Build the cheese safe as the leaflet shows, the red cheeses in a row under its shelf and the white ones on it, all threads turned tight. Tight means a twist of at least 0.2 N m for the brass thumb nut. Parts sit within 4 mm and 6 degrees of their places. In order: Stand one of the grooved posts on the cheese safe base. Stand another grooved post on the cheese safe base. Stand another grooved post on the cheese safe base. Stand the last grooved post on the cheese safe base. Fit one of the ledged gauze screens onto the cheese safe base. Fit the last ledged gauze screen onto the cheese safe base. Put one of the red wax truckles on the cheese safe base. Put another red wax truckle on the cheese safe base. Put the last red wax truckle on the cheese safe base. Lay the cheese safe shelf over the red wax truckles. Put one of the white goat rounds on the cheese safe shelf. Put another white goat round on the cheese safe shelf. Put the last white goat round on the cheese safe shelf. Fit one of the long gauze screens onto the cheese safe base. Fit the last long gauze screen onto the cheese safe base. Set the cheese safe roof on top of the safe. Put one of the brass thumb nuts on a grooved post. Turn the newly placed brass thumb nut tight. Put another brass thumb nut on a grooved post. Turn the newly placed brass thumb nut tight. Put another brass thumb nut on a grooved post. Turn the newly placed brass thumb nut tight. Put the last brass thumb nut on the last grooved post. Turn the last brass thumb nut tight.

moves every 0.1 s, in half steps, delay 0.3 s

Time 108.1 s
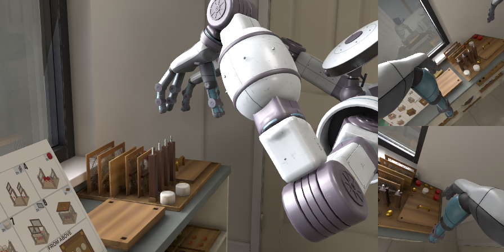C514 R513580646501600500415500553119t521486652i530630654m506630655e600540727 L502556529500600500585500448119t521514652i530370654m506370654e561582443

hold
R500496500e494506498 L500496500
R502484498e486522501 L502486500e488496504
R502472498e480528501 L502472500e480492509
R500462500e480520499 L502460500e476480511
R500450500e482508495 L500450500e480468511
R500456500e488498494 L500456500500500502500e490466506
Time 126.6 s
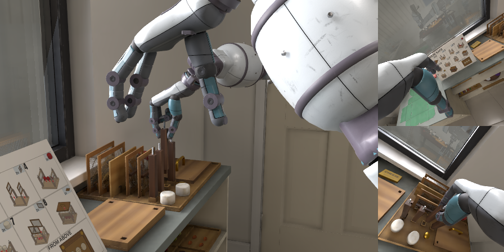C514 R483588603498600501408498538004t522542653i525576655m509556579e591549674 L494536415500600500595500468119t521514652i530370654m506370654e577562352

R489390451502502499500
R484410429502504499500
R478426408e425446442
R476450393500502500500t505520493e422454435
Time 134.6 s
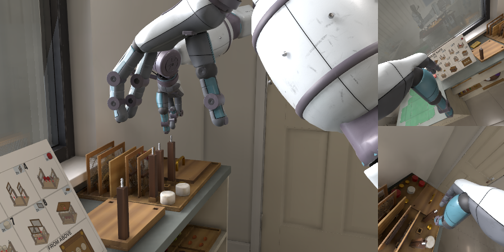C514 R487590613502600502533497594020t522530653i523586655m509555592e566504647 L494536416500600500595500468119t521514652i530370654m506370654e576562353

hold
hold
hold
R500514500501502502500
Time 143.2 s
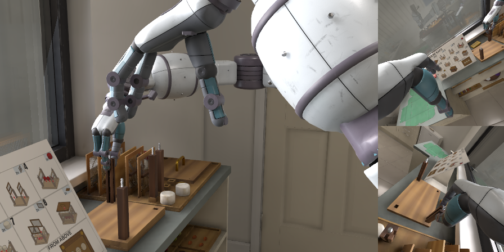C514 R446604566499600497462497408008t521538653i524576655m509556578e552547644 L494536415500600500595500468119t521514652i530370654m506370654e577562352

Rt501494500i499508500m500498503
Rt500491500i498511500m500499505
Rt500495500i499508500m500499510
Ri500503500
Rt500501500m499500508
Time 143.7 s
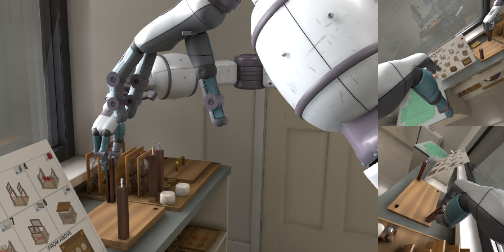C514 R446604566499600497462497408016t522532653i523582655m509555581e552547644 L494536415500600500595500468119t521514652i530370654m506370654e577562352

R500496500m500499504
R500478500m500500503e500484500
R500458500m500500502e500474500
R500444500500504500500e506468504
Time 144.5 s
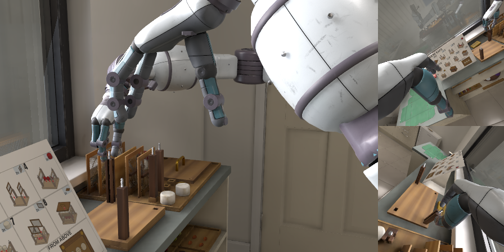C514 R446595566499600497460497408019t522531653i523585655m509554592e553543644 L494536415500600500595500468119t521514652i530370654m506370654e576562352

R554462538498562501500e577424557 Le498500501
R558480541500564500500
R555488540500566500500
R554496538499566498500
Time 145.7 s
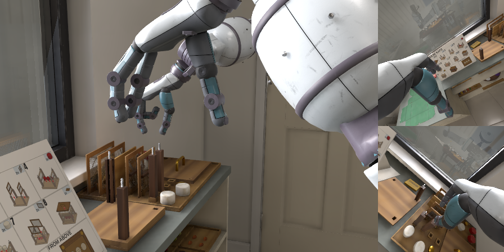C514 R477586590497600501402497521019t522531653i523585655m509554592e586511665 L495536415500600500595500468119t521514652i530370654m506370654e576562353

R501512502
R500502500502502499500
hold
hold
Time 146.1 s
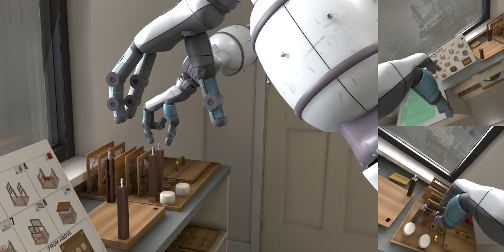C514 R479593591498600502407497537019t522531653i523585655m509554592e583513664 L494536415500600500595500468119t521514652i530370654m506370654e576562353

hold
R499514498
R499528498
R501538497
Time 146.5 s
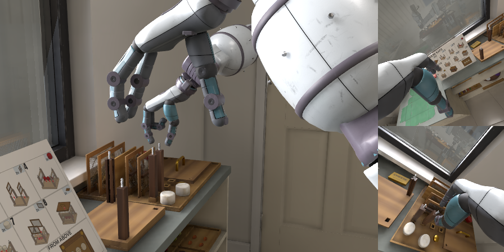C514 R479593591498600502407497537019t522531653i523585655m509554592e582513664 L494536415500600500595500468119t521514652i530370654m506370654e576562353

R500538500e490514497
R500538500e494512500
R500534500e494514500
R500520500
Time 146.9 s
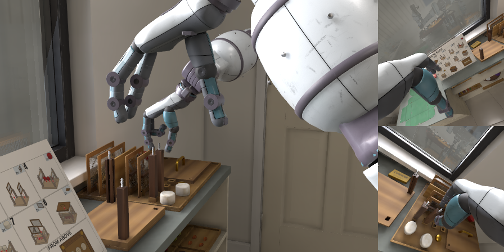C514 R479599591498600502407497537019t522531653i523585655m509554592e581516664 L494536415500600500595500468119t521514652i530370654m506370654e576562353

R500506500
hold
Rt500502500i500498500
Rt500505500i500495500
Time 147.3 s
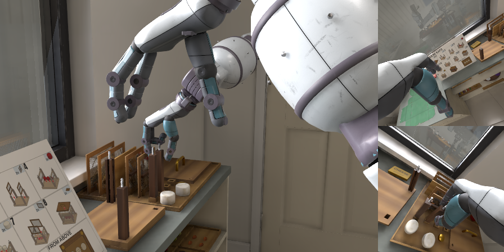C514 R479604591498600502407497537019t522531653i523585655m509554592e580518664 L494536415500600500595500468119t521514652i530370654m506370654e576562353

Rt500505500
Rt499505500i500495500
Rt500504500i501495500
Rt500504500i501495500
Rt500504500i500495500
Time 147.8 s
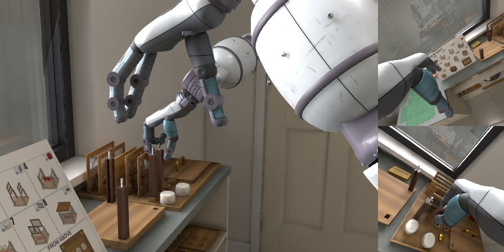C514 R479604591498600502407497537011t522536653i523581655m509554592e580518664 L494536415500600500595500468119t521514652i530370654m506370654e576562353

Rt500505500i500495500
Rt500504499i500496499
Rt501511496i502489496m500500497
Rt502518494i503482493m500499496
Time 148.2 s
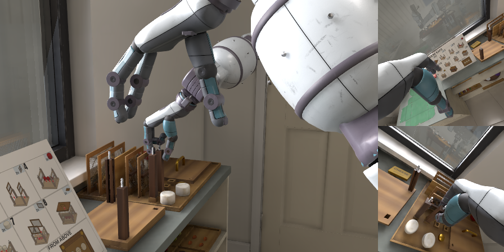C514 R479604591498600502407497537006t521539654i523576655m509554592e580518664 L494536415500600500595500468119t521514652i530370654m506370654e576562353

Rt502520493i503480493
Rt502520493m500500496
R500494500m500500496
R500486500m500500496
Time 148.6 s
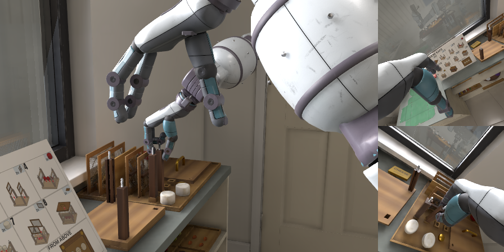C514 R479604591498600502407497537003t521540653i524574654m509554589e580518664 L494536415500600500595500468119t521514652i530370654m506370654e576562353

R500478500m500500496
R502474499
R500480500t503519494m500500496
hold
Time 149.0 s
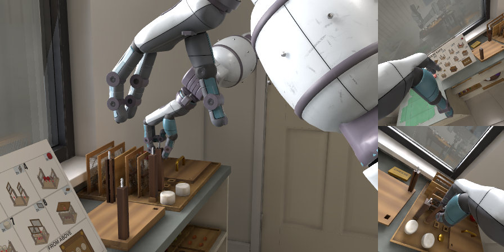C514 R479602591498600502407497537003t521541652i524575655m509554584e580517664 L494536415500600500595500468119t521514652i530370654m506370654e576562353

R500500500m500501497
hold
hold
R500500500m500501499
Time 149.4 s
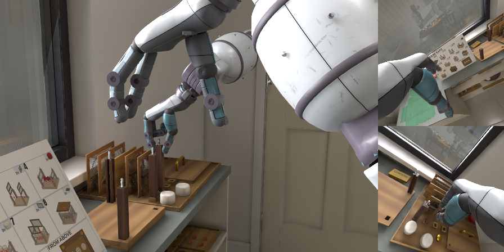C514 R479599591498600502407497537003t521541652i524575655m509554581e581517664 L494536415500600500595500468119t521514652i530370654m506370654e576562353

R500496500
R500476500500494500500e512484504
R500450500500486500500e522476506
R501420497500474500500e535470512
R502398495498464501500e545466514
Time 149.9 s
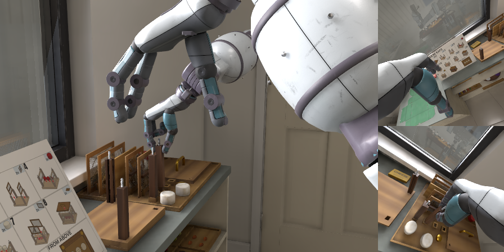C514 R479599591498600502407497537004t521541652i524575655m509556579e581516664 L494536415500600500595500468119t521514652i530370654m506370654e576562353

R501384487499452503500e547466513
R499382477499444503500e539472510
R499390455498440501500
R497406434498438501500
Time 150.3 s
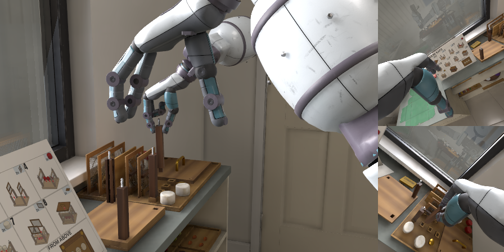C514 R479577590497600502401497511004t521541652i524575655m509556579e590508667 L494536415500600500595500468119t521514652i530370654m506370654e576562353

R496442411498436501500
R495480396498436501500e449512475
R496530400498438501500e438534476
R496566411497438499500e437560483
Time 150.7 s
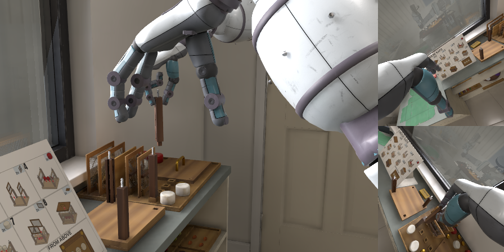C514 R479558576496600500406496466004t521541652i524575655m509556579e589506665 L495536415500600500595500468119t521514652i530370654m506370654e576562353

R498600436497438499500e438582486
R497616460497442499500e450598494
R497620477496450500500e459596495
R498612490497458499500e470586495
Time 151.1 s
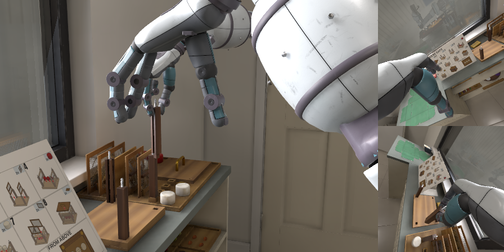C514 R479569558497600498432496427004t521541652i524575655m509556579e576516661 L494536415500600500595500468119t521514652i530370654m506370654e576562353

R500588496498472501500
R501560497498486501500
R502536499500494500500
R500512500
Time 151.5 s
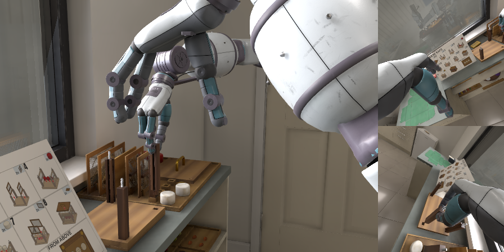C514 R478592555498600495457495410004t521541652i524575655m509556579e569534660 L494536415500600500595500468119t521514652i530370654m506370654e576562353

R500502500
hold
hold
R500504500
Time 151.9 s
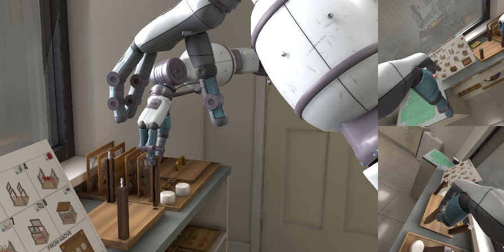C514 R478597554498600495460495409004t521541652i524575655m509556579e569537660 L494536415500600500595500468119t521514652i530370654m506370654e576562353

R499508498502498499500
R499510498
R500508500
R500508500
R500510500
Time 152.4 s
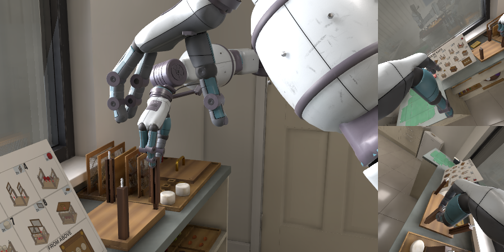C514 R478598554499600496460495408004t521541652i524575655m509556579e568538659 L494536415500600500595500468119t521514652i530370654m506370654e576562353

R500518500e500504500
R500522500e500504500
R500514500
hold
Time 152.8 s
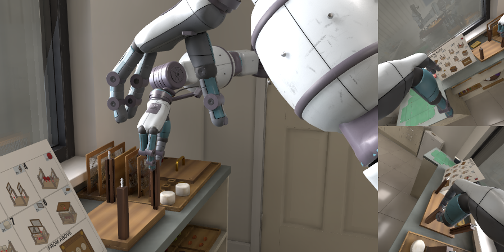C514 R478600554499600496460496408004t521541652i524575655m509556579e568539659 L494536415500600500595500468119t521514652i530370654m506370654e576562353

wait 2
R500504500t502509498i502489497
Rt500499500i500499500
Ri500501500
hold
Rt500500499i500501500
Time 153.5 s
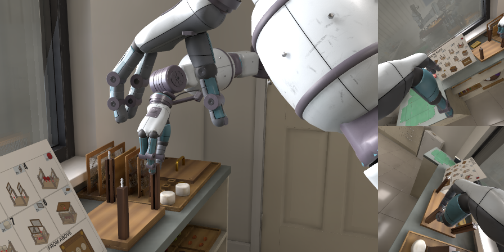C514 R478602554499600496460495408004t521541652i524575655m509556579e568539659 L494536415500600500595500468119t521514652i530370654m506370654e576562353

Ri500501500
Rt500495500i499505500m500500501
Rt500491500i498509499m500501504
Rt501492501i499508500m500499508
Rt501496501i500504500m500499505
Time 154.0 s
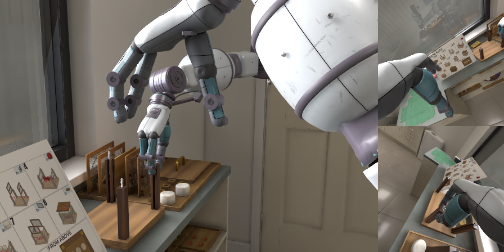C514 R478603554499600496460496408008t521538652i524578655m509556579e568539659 L494536415500600500595500468119t521514652i530370654m506370654e576562353

Ri500501500m500499508
Rm500499506
R500488500m500500506
R500468500
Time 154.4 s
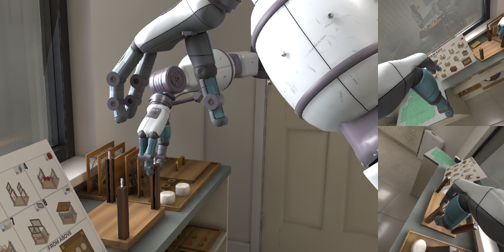C514 R478603554499600496460496408019t521530653i523586655m509555585e568539659 L494536415500600500595500468119t521514652i530370654m506370654e576562353

R500450500m500500502
R501442502e502474499
R496442523e511474506
R492446559502498499500e524480516
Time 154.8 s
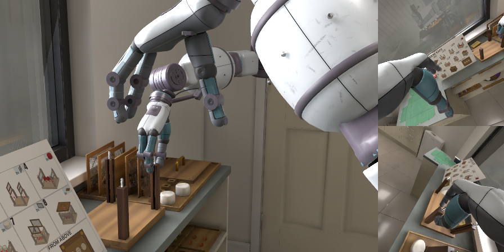C514 R478598554499600496460495408019t522531653i523586655m509555592e568537659 L494536415500600500595500468119t521514652i530370654m506370654e576562353

R487464590502496499500e528494521
R485498606503496497500e529512523
R488524591e520522518
R490538556502498499500e513520512
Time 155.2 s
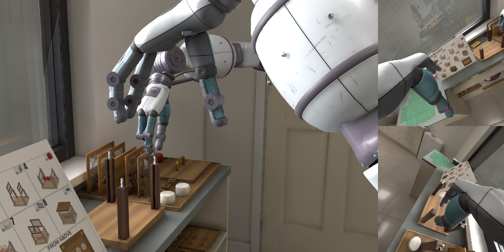C514 R477586562498600497461496408019t522531653i523586655m509554593e573533662 L494536415500600500595500468119t521514652i530370654m506370654e576562353

R496538523502498499500
R498520505
hold
hold
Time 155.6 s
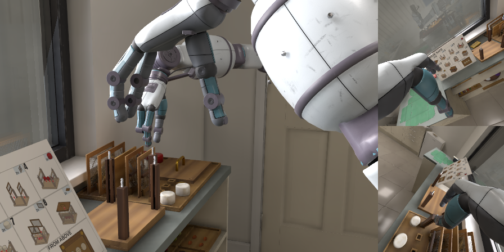C514 R475592579500600497463497407019t522531653i523586655m509554593e576538665 L494536416500600500595500468119t521514652i530370654m506370654e576562353

hold
hold
hold
R500514500
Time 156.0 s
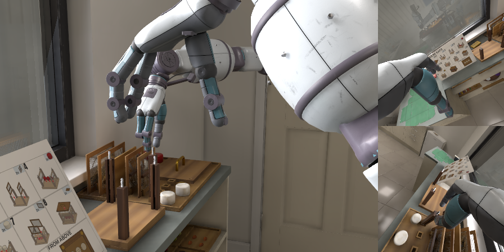C514 R475593579500600498463498407019t522531653i523586655m509554593e576538665 L494536415500600500595500468119t521514652i530370654m506370654e576562353

R500526500
R501536502
R500538500
R500540500
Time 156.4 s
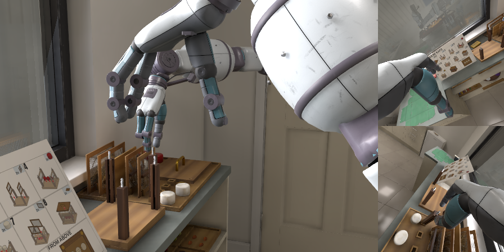C514 R475594579500600498463498407019t522531653i523586655m509554593e576539665 L494536415500600500595500468119t521514652i530370654m506370654e576562353

R500534500e500508500
R500520500
hold
hold
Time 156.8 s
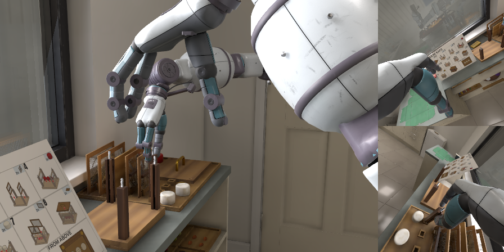C514 R475603579500600498463498407019t522531653i523586655m509554593e576543665 L494536415500600500595500468119t521514652i530370654m506370654e576562353

Rt500502500i500499500
Rt500505500i500496500
Rt500505500
Rt499505500i500496500
Rt500504500i501496500
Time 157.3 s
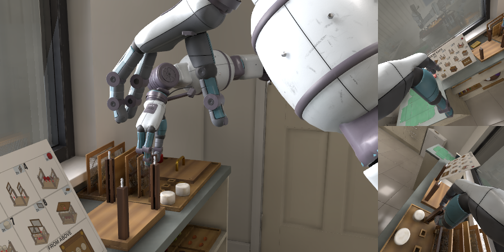C514 R475604579500600498463498407018t522531653i523586655m509554593e576543665 L494536415500600500595500468119t521514652i530370654m506370654e576562353

Rt500504500i501496500
Rt500504500i500496500
Rt500504500i500496500
Rt500505500i500496500
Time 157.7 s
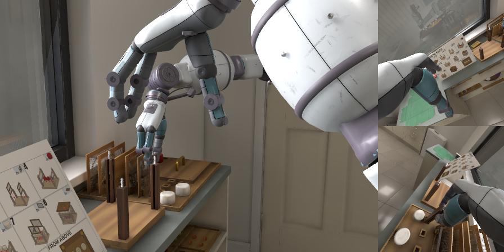C514 R475604579500600498463498407009t521538653i523580655m509554593e576543665 L494536415500600500595500468119t521514652i530370654m506370654e576562353

Rt500504499i500496499
Rt501511496i502489496m500500497
Rt502518493i503482493m500499496
Rt502520493i503481493
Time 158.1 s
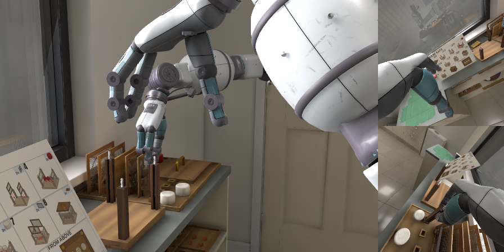C514 R475604579500600498463498407005t521541654i523578655m509554593e576543665 L494536415500600500595500468119t521514652i530370654m506370654e576562353

R500494500m500500496
R500488500m500500496
R500478500m500500496
R500474500m500500496
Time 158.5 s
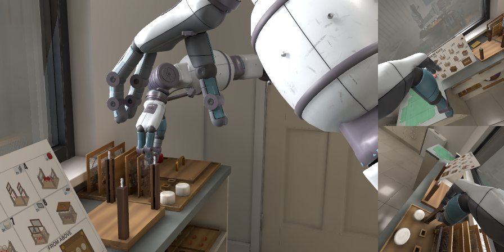C514 R475604579500600498463498407002t521542653i524576654m509553589e576543665 L494536415500600500595500468119t521514652i530370654m506370654e576562353

R500482500
R500494500m500500496
R500498500
Rm500501497
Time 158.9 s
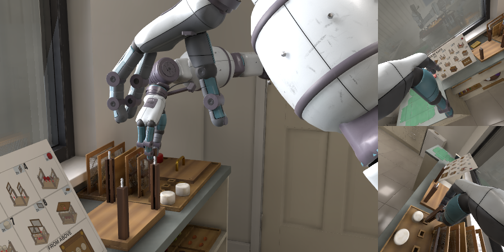C514 R475600579500600498463498407003t521542653i524576654m509554584e576542665 L494536415500600500595500468119t521514652i530370654m506370654e576562353

hold
hold
R490492487500508500500m500501498
R477484470500518500500
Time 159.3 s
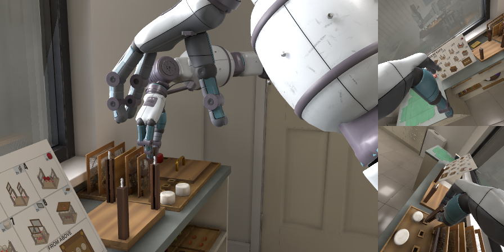C514 R475599579500600498463498407003t521542653i524576654m509555580e576541665 L494536415500600500595500468119t521514652i530370654m506370654e576562353

R463484450500532500500e474466478
R452490435500544500500e466450469
R448492431501552502500
R448494430501558502500
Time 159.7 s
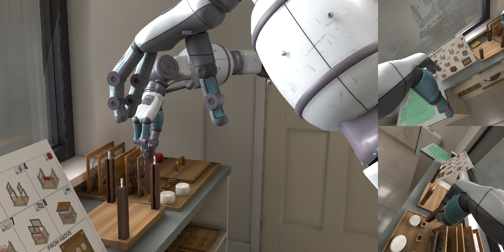C514 R470597573500600498451498413004t521542653i524576654m509556578e573538663 L494536416500600500595500468119t521514652i530370654m506370654e576562353

R451498433499558503500
R452498435499558503500
R453500437501560502500e448480441
R452498435502562504500
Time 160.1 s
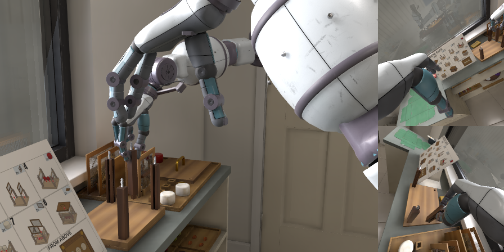C514 R459596559500600499420499439004t521542653i524576654m509556578e563526653 L494536415500600500595500468119t521514652i530370654m506370654e576562353

R449502434502562504500
R449498432502562504500
R447500429501562502500t504520493i503482494e431486388
R445500428503562501500e431486373
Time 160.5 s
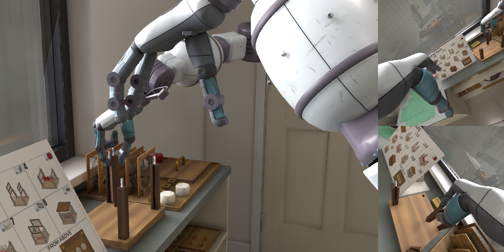C514 R450596547499600499403499475003t521542653i524576654m509556578e554522642 L494536415500600499595500468119t521514652i530370654m506370654e576562353

R442500426503558501500e437490366
R444498426503552503500
R458510444503538503500
R472514464503522501500
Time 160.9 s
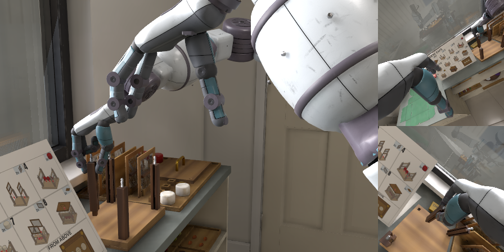C514 R439596533499600500402499520003t522542653i524576654m509556578e540520620 L494536415500600499595500468119t521514652i530370654m506370654e576562353

R488514486501510502500
R496508495501504502500
hold
hold
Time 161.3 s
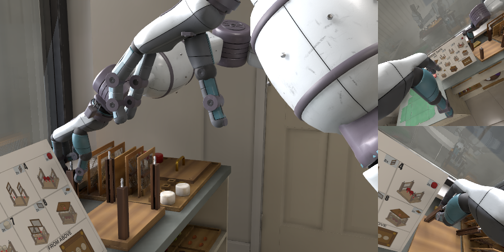C514 R430598522499600502410498543003t522542653i524576654m509556578e531522596 L494536415500600500595500468119t521514652i530370654m506370654e576562353

hold
hold
R500504500503496501500
R500506500503492501500
